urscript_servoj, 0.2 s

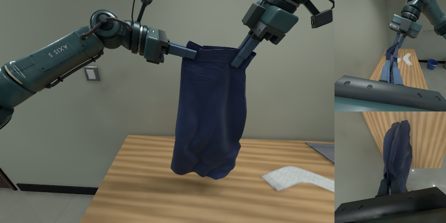R joints -38 144 73 76 126 -85 -46, 504 -165 1352, 38 31 -87, -92 10 -37, 6. L joints 106 32 -71 86 -50 45 -42, 502 -39 1371, 19 -95 -23, -95 -12 -29, 5. Torso joints 419. Base. Head 3 26. Camera 121 5 1379, 90 5 -44, 5 -100 0
servoj([-0.6618, 2.5069, 1.2808, 1.3283, 2.2017, -1.4839, -0.8103]) # right
rq_move(241) # right
servoj([1.8522, 0.5584, -1.2463, 1.5005, -0.8726, 0.7788, -0.7287]) # left
rq_move(243) # left
set_torso([0.419])
set_base([0.000, 0.000, 0.0000])
set_head([0.0513, 0.4515])

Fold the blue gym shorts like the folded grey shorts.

servoj([-0.6486, 2.5240, 1.2729, 1.2746, 2.1992, -1.5563, -0.8707]) # right
servoj([1.8327, 0.5108, -1.2180, 1.4423, -0.8471, 0.8284, -0.8029]) # left
rq_move(245) # left
